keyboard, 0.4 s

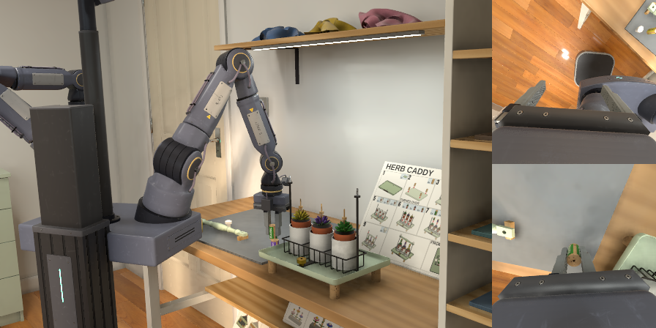R 67 497 1636, 0 100 0, 86 0 -50, 23. L -572 226 1835, 0 100 0, 92 0 -39, 110. Base. Camera 564, -1 17 99, 100 4 0

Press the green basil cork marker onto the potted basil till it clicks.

R> d9 r100 s14 e6 x23 L> a1
